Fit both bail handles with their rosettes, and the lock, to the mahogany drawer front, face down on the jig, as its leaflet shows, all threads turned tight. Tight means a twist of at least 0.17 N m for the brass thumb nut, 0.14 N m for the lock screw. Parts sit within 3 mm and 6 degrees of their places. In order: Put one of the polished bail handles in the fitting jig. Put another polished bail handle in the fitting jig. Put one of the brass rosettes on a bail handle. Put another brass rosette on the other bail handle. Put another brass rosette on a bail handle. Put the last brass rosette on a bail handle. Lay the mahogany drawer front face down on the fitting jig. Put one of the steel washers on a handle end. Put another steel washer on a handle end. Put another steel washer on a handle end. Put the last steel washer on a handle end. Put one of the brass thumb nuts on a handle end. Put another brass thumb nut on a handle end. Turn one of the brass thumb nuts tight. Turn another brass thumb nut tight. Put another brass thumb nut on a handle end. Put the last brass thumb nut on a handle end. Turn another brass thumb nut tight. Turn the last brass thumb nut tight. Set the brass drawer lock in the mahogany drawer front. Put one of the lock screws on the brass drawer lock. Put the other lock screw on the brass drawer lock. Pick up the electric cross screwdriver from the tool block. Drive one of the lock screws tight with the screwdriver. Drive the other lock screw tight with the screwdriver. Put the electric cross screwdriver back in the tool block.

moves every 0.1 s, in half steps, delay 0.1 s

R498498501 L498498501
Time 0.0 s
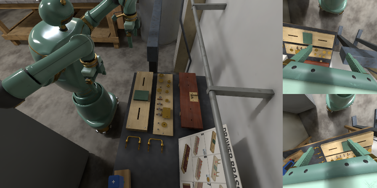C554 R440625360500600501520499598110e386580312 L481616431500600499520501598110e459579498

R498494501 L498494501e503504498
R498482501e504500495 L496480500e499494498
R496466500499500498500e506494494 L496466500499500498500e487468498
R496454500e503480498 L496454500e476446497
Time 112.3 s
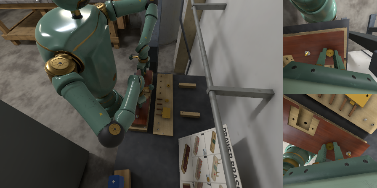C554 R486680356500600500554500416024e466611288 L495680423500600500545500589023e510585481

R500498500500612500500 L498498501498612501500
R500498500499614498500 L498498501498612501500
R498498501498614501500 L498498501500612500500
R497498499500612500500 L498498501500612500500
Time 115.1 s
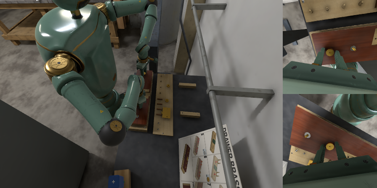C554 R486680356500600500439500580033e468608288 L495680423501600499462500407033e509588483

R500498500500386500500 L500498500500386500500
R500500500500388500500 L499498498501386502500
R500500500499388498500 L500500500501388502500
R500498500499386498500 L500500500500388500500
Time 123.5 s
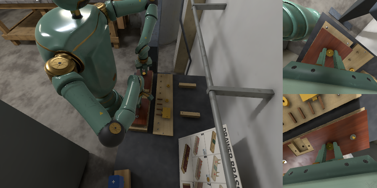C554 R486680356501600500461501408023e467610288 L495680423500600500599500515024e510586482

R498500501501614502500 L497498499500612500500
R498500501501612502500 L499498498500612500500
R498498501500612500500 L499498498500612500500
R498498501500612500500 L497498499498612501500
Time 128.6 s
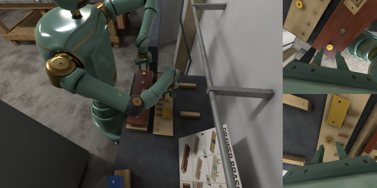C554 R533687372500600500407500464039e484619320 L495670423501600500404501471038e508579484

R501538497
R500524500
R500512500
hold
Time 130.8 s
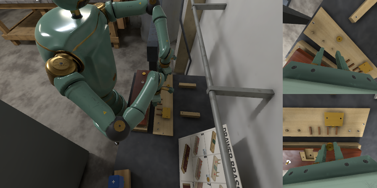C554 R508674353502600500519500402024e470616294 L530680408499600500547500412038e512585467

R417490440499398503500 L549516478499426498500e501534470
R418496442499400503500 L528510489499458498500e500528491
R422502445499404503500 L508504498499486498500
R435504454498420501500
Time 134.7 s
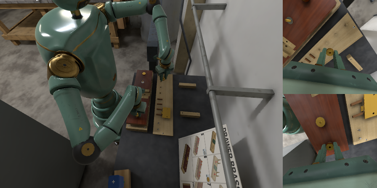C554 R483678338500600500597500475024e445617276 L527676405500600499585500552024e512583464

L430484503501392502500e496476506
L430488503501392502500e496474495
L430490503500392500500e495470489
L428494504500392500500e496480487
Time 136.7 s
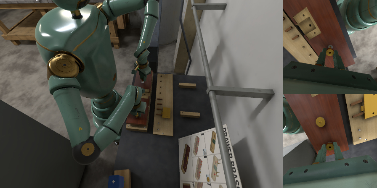C554 R483678337500600500597500474024e445617276 L493675405500600500435500576024e509570454

L498508501
L500508500
hold
hold
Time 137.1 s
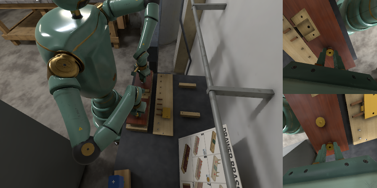C554 R483678338500600500597500475024e445617276 L492678404500600500435500576024e509572453

L498500501
hold
hold
R500506500 L497506499
R500512500500508500500 L497512499500508500500
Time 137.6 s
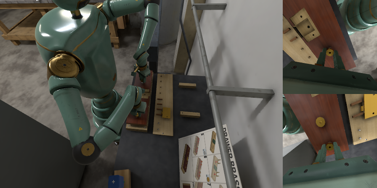C554 R483678338500600500597500475024e445617276 L492678404500600500435500576024e509573453

R498510501500548500500 L499510498498550501500
R500502500500590500500 L499502498498594501500
R500502500500608500500 L498502496498612501500
R500502500500614500500 L498502496498616501500
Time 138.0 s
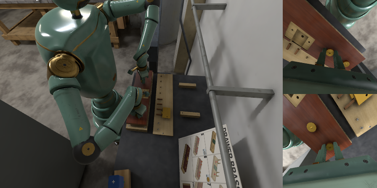C554 R483680337500600500576500435024e445617276 L492679404500600500476500597024e510575454

R500502500500614500500 L498502496498618501500
R500502500502614499500 L498502496500618500500
R500502500500614500500 L499502498498618501500
R500502500500614500500 L499502498498618501500
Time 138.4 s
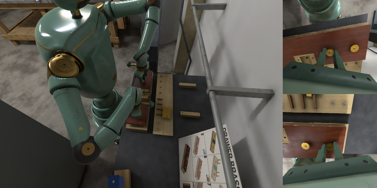C554 R483680337500600500511500401024e445616276 L492680404500600500551500586024e511578456

R500502500500614500500 L499500498500616500500
R500502500500614500500 L499500498500618500500
R500502500500614500500 L499500498498618501500
R499502498500614500500 L499500498498616501500
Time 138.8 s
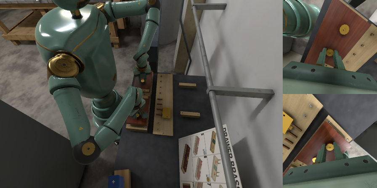C554 R483680337500600500424500435024e446616276 L492680404500600500600500503024e511581458

R497500499499614498500 L499500498500616500500
R497500499499614498500 L499500498500616500500
R498500501500612500500 L499500498498616501500
R498500501502612499500 L499500498498616501500
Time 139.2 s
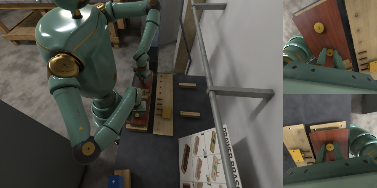C554 R483680337500600500400500504024e446615276 L492680404500600500574500433024e512584460

R498500501502612499500 L499500498498618501500
R498500501500614500500 L499500498498618501500
R498500501500614500500 L499500498498616501500
R498500501500612500500 L499500498498616501500
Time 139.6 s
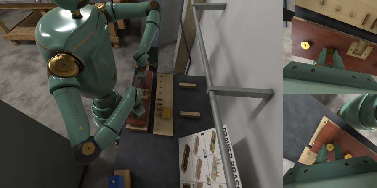C554 R483680337500600500447500585024e446615276 L492680404500600500483500401024e512587462

R498500501500612500500 L499500498498616501500
R498500501500612500500 L499500498497616499500
R498500501500612500500 L499500498497616499500
R498500501500612500500 L499500498498616501500
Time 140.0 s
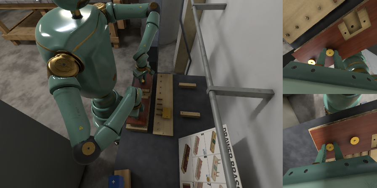C554 R483680337500600500528500596024e446615276 L492680405501600500413501451024e512590464

R498500501500614500500 L499500498498616501500
R498500501500598500510 L499500498498600501510
R498500501500518500509 L499500498498520501500
R498500501500432500500 L499500498500434500500
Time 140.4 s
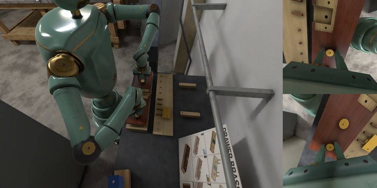C554 R483680337500600500584500554029e446614276 L492680404501600500402501521034e512593466

R500500500500394500500 L500500500500396500500
R499500498500386500500 L500498500500388500500
R499498498500386500500 L498498501500388500500
R500498500500388500500 L497500499500388500500
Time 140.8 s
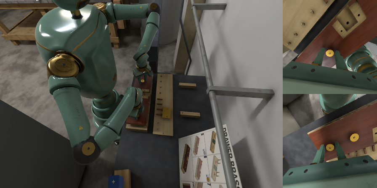C554 R483680337500600500522500597033e446615276 L492680404500600500415500448034e512591465

R500500500500388500500 L498500501500388500500
R502500499500386500500 L500498500500388500500
R502498499499388498500 L500498500500390500500
R500498500499388498500 L500500500500390500500
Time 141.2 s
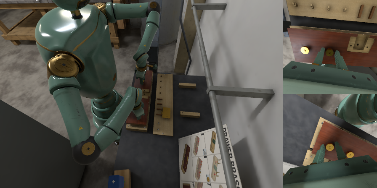C554 R483680337500600500441500580033e446615276 L492680404500600500483500401034e512589463

R498500501500388500500 L498500501500388500500
R498500501498386501500 L498498501500388500500e498482487
R500500500500386500500 L500498500500388500500
R500500500500388500500 L500500500501388502500
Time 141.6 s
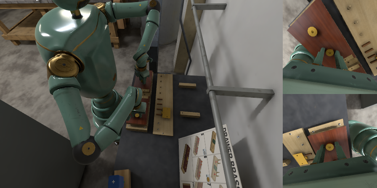C554 R483680337500600500400500507033e446615276 L492680404500600499563499422034e512586462

R500500500500388500500 L500500500501388502500
R500498500500388500500 L498500501502390499500
R498498501500388500500 L498500501502390499500
R498498501500386500500 L497498499500388500500
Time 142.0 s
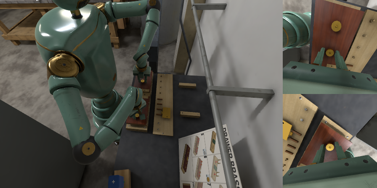C554 R483680337500600500422500438033e446616276 L492680404500600500599500485034e512583459

R500500500500386500500 L500498500500388500500
R500500500500388500500 L500500500500388500500
R500498500500388500500e494510501 L500500500500388500500
R498498501502388499500 L498498501500390500500
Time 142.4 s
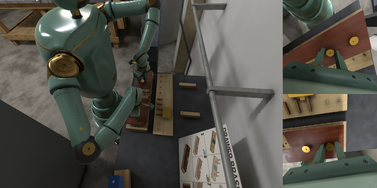C554 R483680337500600499507499400033e445616276 L492680404500600500569500572034e511580457

R499500503502386499500 L498498501500390500500
R500500500500386500500 L500500500500388500500
R500500500500388500500 L500500500500388500500
R498500501500404500481 L500498500500404500480
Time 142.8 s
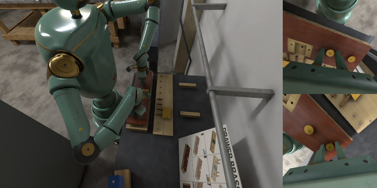C554 R483680337500600500580500441033e444618277 L492680404500600500491500600034e511578455

R498498501500482500500 L498498501500484500500
R500498500500568500500 L498498501498570501500
R500498500500606500500 L499498498498608501500
R500498500499614498500 L499498498499614498500
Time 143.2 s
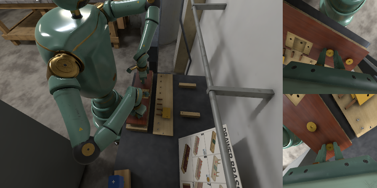C554 R483680337500600500577500436024e444618277 L492680404499600500498500600023e510577455

R498498501499614498500 L499498498497616499500
R498498501500614500500 L499498498498616501500
R500498500500612500500 L499498498498614501500
R500498500500612500500 L499498498498614501500
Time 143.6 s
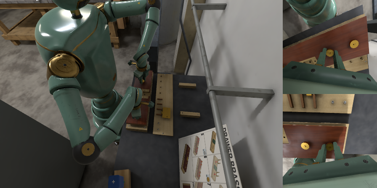C554 R483680337500600500501500400024e445617276 L492680404500600500575500566023e511580457

R500498500499614498500 L499498498498616501500
R498498501499614498500 L499498498498616501500
R498498501500612500500 L499498498498614501500
R498498501500612500500 L497498499498614501500
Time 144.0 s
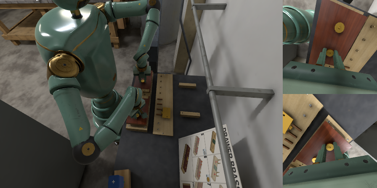C554 R483680337501600500432500427024e445617276 L492680404500600500600500496023e511583459

R498498501500614500500 L497498499498616501500
R498498501500612500500 L497498499498616501500
R498498501500612500500 L497498499500614500500
R498498501502614499500 L497498499500614500500
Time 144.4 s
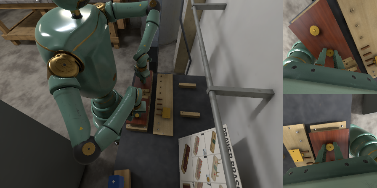C554 R483680337500600499401500514024e445616276 L492680404500600500552500415023e512586461

R498498501502614499500 L497498499498614501500
R498498501500612500500 L497498499498614501500
R498498501500612500500 L499498498500614500500
R498498501500614500500 L499498498500614500500
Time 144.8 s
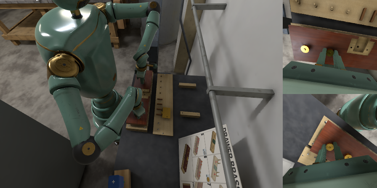C554 R483680337500600500446501584024e445616276 L492680404500600500469500405023e512588463

R498496501500614500500 L499498498498614501500
R498496501500612500500 L499498498498614501500
R498498501500612500500 L499498498498614501500
R498498501500614500500 L499498498498614501500
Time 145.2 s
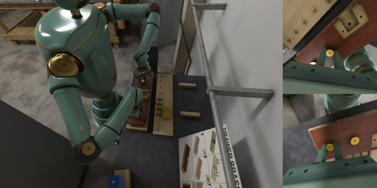C554 R483680337500600500528500596024e446615276 L492680404500600500407500462023e512591465

R498496501500614500500 L499498498498614501500
R498496501500604500500 L499498498498606501500
R498496501499564498500 L499498498498566501500
R498496501499524498500
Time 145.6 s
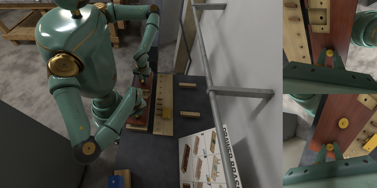C554 R483680337500600500588500547024e446615276 L492680404500600500408500540023e512594466

R498496501500504500500 L499498498498504501500
hold
hold
R498496501500450500510 L499498498500450500510
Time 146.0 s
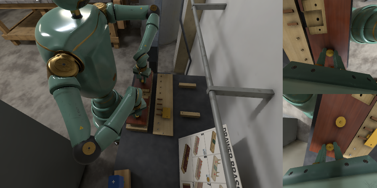C554 R483680337500600500590500543024e446615276 L492680404500600500410500544023e512594467

R498496501500402500500 L500498500500402500500
R497498499500388500500 L498498501500384500500
R499500498500388500500 L498500501500384500500
R500500500500386500500 L498500501500386500500
